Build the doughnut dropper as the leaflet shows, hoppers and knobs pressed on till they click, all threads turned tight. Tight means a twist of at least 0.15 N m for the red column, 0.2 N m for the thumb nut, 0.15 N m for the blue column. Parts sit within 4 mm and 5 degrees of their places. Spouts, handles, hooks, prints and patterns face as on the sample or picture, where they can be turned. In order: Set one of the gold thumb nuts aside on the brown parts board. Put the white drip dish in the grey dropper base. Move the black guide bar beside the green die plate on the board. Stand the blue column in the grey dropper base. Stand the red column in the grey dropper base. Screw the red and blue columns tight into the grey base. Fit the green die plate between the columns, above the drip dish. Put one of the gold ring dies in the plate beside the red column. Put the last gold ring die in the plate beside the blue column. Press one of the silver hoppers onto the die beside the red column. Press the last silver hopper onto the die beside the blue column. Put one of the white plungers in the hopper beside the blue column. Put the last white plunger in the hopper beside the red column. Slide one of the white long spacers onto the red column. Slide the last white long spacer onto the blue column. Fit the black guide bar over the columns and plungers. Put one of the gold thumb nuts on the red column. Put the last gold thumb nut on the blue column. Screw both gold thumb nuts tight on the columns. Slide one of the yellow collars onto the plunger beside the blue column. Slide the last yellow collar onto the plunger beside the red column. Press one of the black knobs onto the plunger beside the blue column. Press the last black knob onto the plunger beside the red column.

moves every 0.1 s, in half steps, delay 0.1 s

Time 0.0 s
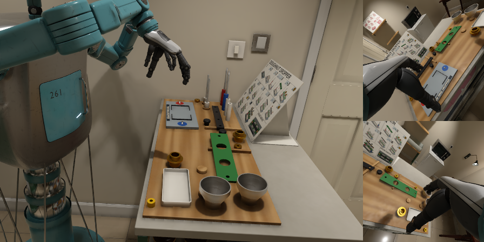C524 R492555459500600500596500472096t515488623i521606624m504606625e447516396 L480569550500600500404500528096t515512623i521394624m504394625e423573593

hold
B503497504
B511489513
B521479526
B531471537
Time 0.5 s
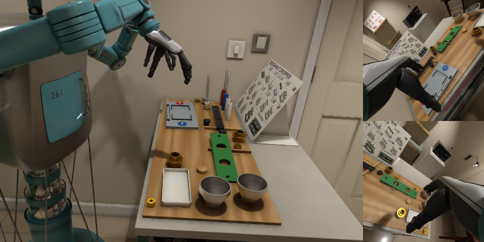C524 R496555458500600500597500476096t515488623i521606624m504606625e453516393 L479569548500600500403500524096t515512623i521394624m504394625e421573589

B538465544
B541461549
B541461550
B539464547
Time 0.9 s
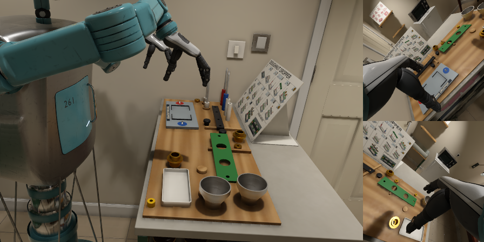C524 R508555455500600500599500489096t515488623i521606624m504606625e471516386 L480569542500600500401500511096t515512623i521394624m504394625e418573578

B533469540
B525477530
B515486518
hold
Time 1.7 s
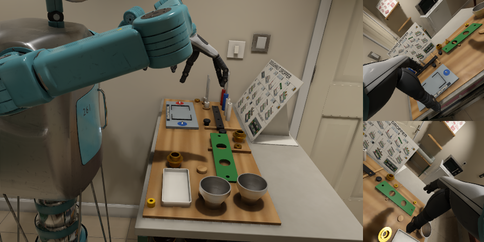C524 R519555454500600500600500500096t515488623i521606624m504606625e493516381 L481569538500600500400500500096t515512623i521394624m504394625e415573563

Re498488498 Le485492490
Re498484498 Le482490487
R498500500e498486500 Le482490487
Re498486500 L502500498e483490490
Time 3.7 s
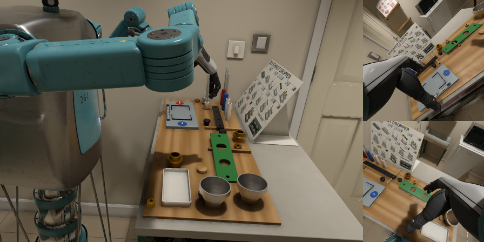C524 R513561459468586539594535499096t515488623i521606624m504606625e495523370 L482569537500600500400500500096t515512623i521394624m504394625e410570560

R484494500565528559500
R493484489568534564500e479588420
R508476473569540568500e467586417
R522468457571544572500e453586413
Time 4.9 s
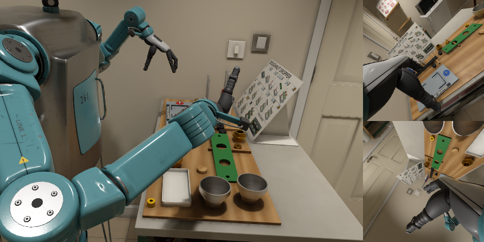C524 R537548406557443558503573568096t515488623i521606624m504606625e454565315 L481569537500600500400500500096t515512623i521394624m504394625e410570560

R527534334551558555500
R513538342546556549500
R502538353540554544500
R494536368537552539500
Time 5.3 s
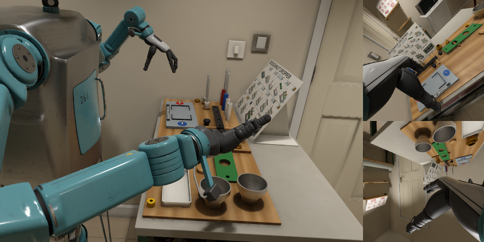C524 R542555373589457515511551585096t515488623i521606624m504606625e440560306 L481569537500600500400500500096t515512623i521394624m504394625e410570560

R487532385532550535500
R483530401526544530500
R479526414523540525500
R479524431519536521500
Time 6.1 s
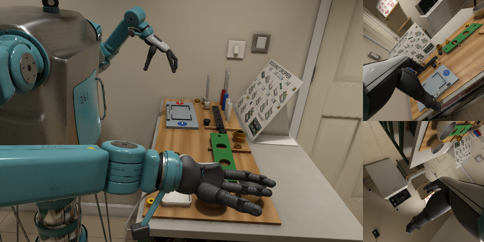C524 R535568336589498454545531584096t515488623i521606624m504606625e427535299 L481569537500600500400500500096t515512623i521394624m504394625e410570560

R490508485505512507500e506472499
R493506491503506505500e504482503
Re502494502
hold
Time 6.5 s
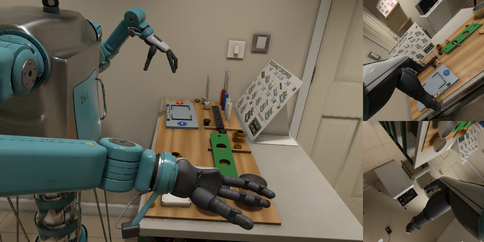C524 R533570332585503447549530581096t515488623i521606624m504606625e428530299 L482569537500600500400500500096t515512623i521394624m504394625e410570560

hold
hold
R500500502504504503500t500504501i500497501m500496500 L507506511500496500500t500497501i500503501m500504500e490492503
R497500506508506503500t500509501i500491501m500491500 L515514522500492500500t500491501i500509501m500509500e481486505
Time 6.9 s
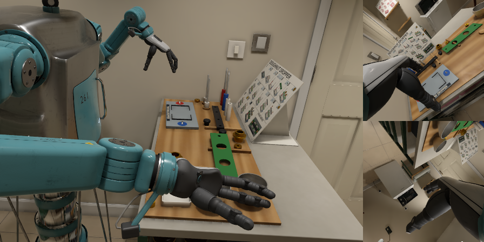C524 R533570332585504447550530581096t515488623i521606624m504606625e428530299 L482569537500600500400500499096t515512623i521394624m504394625e410570560

R497498510515510506500t500511501i500489501m500488500 L531526543500486500500t500489501i500511501m500512500e485490504
R498498514523516509500t500513500i500488500m500488500 L544536561500480500500t500489500i500512500m500512500e494496501
R498500516527518512500t500512500i500489500m500488500 L553546574500476500500t500489500i500511500m500512500
R496500516529518512500t500512500i500489500m500488500 L556548580500474498500t500488500i500511500m500512500e512504500
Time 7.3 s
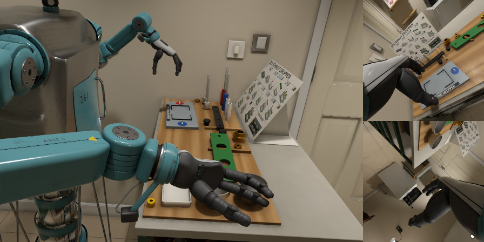C524 R533570334579516440556522580076t515501624i521592625m504593625e427538299 L489575548499600500401499488078t515500624i521408625m504407625e408568560

R496498518529518512500t500514500i500488500m500488500 L557550583502472498500t500487500i500512500m500512500e520504503
R496500518531520512500t500512500i500489500m500488500 L558550581502472498500t500495500i500502500m500501500
R496500518531520512500t500505500i500498500m500499500 L558550581500472498500t501481498i500511499m500506499
R496498518531520512500t501519497i500489499m500494499 L557550583500472498500t500498500i500503500m500504500
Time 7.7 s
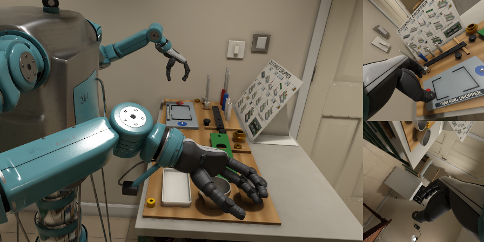C524 R531571338567537436565511575048t515516624i521579626m504579625e430551301 L501586565500600500405499468056t515488624i521418626m504417625e411568561

R496498516529520512500t500501500i500497500m500497500 L559550583502472498500t500497500i500504500m500505500
R498500514529520512500t500510498i500490498m500494499 L560550581502472500500t500496500i500505500m500502500
R498500514531520512500t499493501i500502500m500499500 L560548581500472498500t500501500i500501500m500501500
R496500514531520512500 L559548583500472498500i500499500
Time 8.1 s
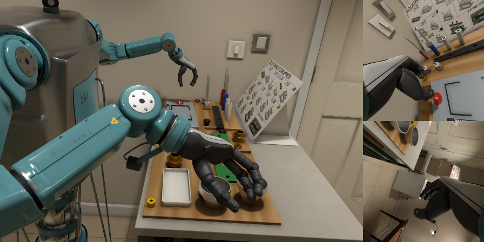C524 R530571342552559438576501565034t515524623i521571624m504575625e439561306 L515598585499600499415499447041t516480624i521426625m504422625e423562565

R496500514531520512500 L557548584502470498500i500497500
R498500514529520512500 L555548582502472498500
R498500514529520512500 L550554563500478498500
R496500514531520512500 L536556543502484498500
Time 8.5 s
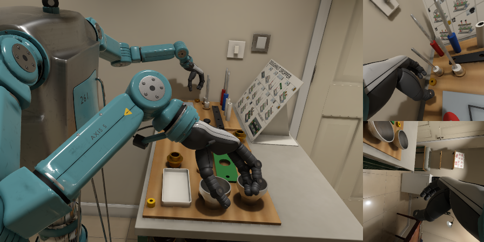C524 R529572345539574445584496554042t515519624i521575625m504575625e444565310 L525607600499600499426499433046t515483624i521423625m504422625e435563562

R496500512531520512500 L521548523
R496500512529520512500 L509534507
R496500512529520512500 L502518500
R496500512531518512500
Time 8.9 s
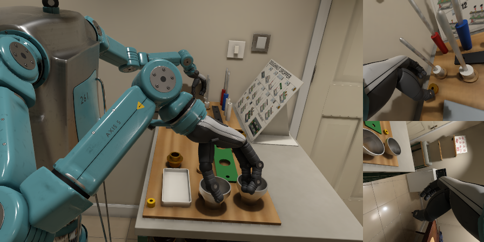C524 R527573348524588459592493539042t515518624i521575625m504575625e450568314 L528617604500600500429500429046t515483624i521423625m504422625e445567558

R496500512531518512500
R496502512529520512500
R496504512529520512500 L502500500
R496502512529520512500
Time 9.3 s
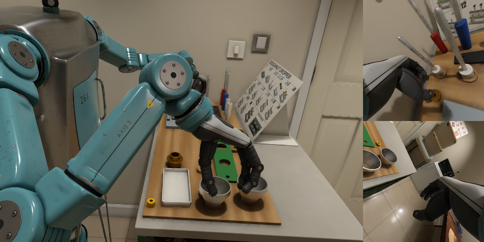C524 R526573351511597477597495525042t515518624i521575625m504575625e454570317 L529617604500600500429500429046t515483624i521423625m504422625e445567558

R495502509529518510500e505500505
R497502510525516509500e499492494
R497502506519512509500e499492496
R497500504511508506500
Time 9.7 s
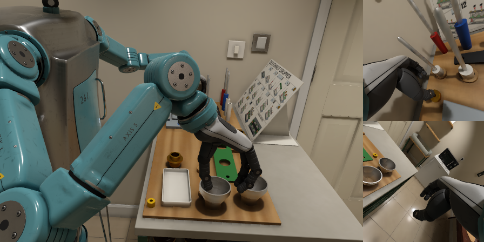C524 R525574354501600496599499511042t515518624i521575625m504575625e455571318 L529617604500600500429500429046t515483624i521423625m504422625e445567557

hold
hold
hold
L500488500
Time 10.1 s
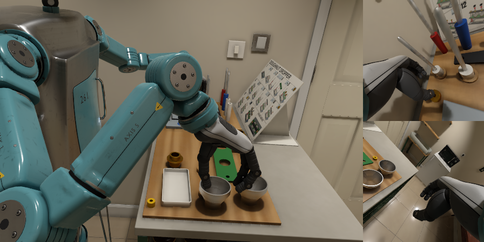C524 R524574355499600499600501509042t515518624i521575625m504575625e455570318 L529617604500600500429500429046t515483624i521423625m504422625e445567557

L498476500
L495466495500506500500
L491466493498514500500
L489476492500524500500
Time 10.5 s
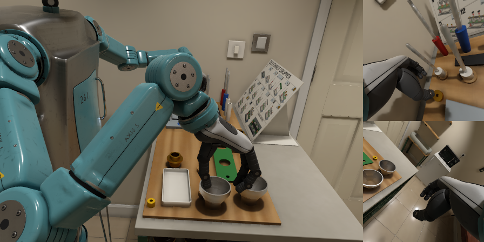C524 R524574355499600499600501509042t515518624i521575625m504575625e455570318 L528611604500600500427500432046t515483624i521423625m504422625e443565559

L489490490500532500500
L487500490500536500500
L487502488498536500500
L487504488498536500500
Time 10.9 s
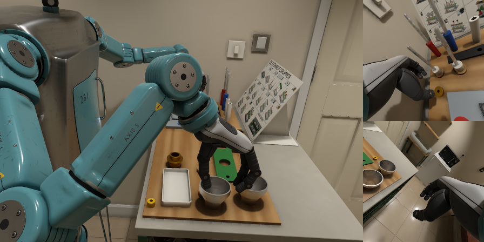C524 R524574355499600499600501509042t515518624i521575625m504575625e455570318 L525610601500600500412500453046t515483624i521423625m504422625e437563562

L489508490500534500500
L489518492500526500500
L491528493500518500500
L495532495
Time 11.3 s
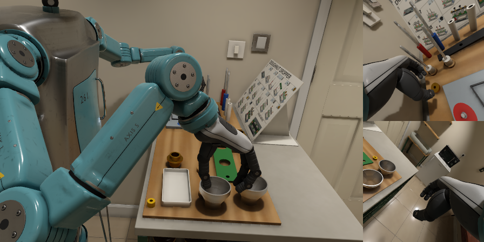C524 R524574355499600499600501509042t515518624i521575625m504575625e455570318 L523612600500600500404500471046t515483624i521423625m504422625e436563562

L498530498
L498518498500500502500
L500506500
hold
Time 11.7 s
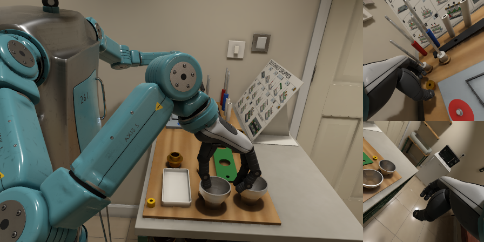C524 R524574355499600499600501509042t515518624i521575625m504575625e455570318 L523617599500600500404500473046t515483624i521423625m504422625e436565561

L500500500
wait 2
L500510500
L500524500498502498500
L500530500
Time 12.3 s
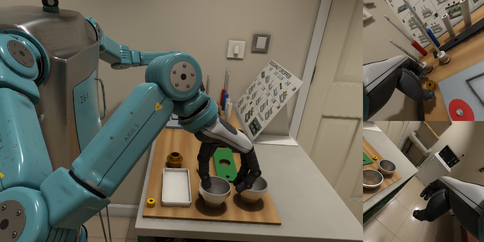C524 R524574354499600499600501509042t515518624i521575625m504575625e455570318 L523618599500600500404500473046t515483624i521423625m504422625e436565561

L500526500
L502516500
hold
L500500500
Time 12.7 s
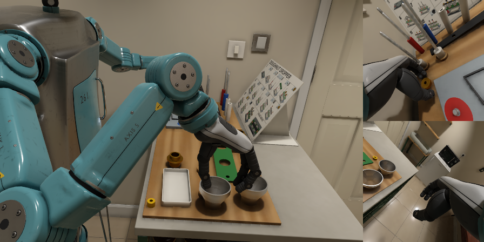C524 R524574355499600499600501509042t515518624i521575625m504575625e455570318 L523623599501600499403500474046t515483624i521423625m504422625e437568559

hold
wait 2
Lt500495500i500505500m500505500
hold
Li500505500
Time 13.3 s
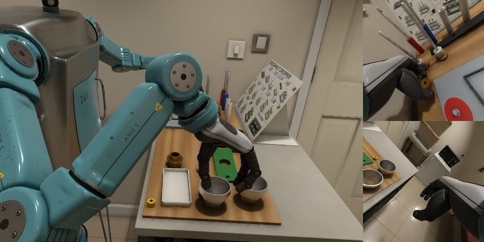C524 R524574355499600499600501509042t515518624i521575625m504575625e455570318 L523623599501600499403500474042t515482624i521425625m504424625e437568559

Lt500496500i500505500m500505500
Lt500497500i500505500m500505500
Lt500497500i500505500
Lt500496500i500505500m500505500
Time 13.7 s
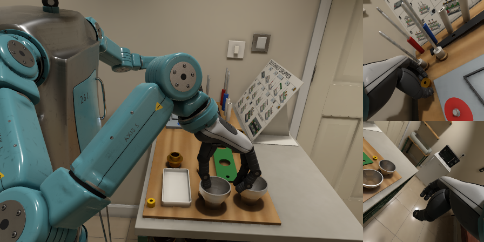C524 R524574355499600499600501509042t515518624i521575625m504575625e455570318 L523623599501600499403500474031t516477624i521431625m504431625e437568559

Li500505500m500505500
Lt499496500i500505500
Lt499501500i500501500m500505500
Lt500496499i500503499m500501500
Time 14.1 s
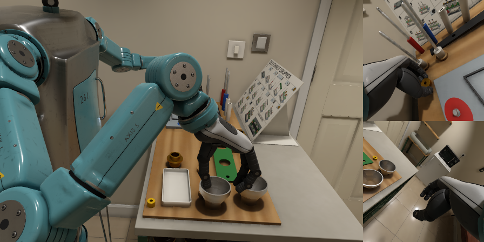C524 R524574355499600499600501509042t515518624i521575625m504575625e455570318 L523623599501600499403500474025t515475625i521435626m504435625e437568559

Lt501488497i500507498m500502499
Lt502481495i500510497m500503498
Lm500504498
L500494500i499512497m500506498
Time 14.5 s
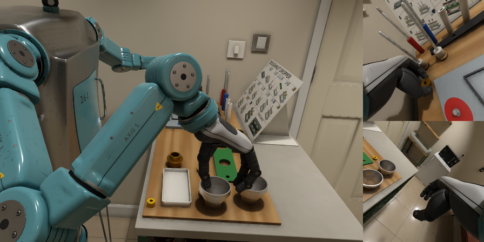C524 R524574355499600499600501509042t515518624i521575625m504575625e455570318 L523623599501600499403500474022t515473624i522436625m504435625e437568559

L500482500t502483495i499512496
L499462494
L498442486t502482495i499513496
R500500500 L493438465500502500500t502481495i499513496
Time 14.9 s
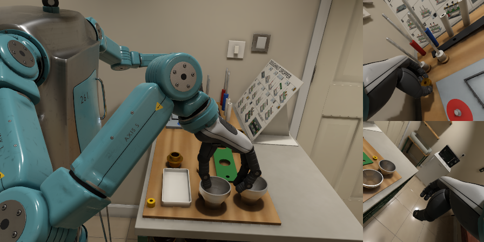C524 R524574355499600499600501509042t515518624i521575625m504575625e455570318 L523618598501600499403500474022t515473624i522436625m504436625e436566561

L489454434500506500500
L486476409500508502500
L485494399500508500500
L484502399500508500500
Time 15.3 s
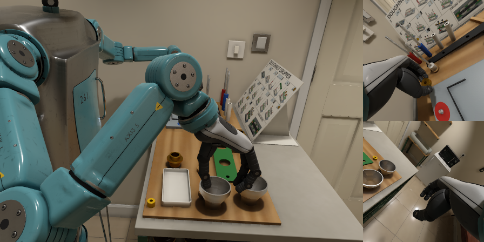C524 R524574355499600499600501509042t515518624i521575625m504575625e455570318 L520609580500600500402501478022t515473624i521436626m504436625e425562564

L484506399498510500500
L484504397498510500500
L484504397498508500500
L484504397500508502500
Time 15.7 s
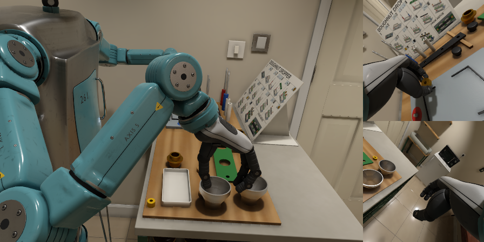C524 R524574355499600499600501509042t515518624i521575625m504575625e455570318 L517610561501600500401501484022t515473624i521436626m504436625e421564563

L484504399500508502500
L485504399498508500500
L485504399498508500500
L484504399500508500500
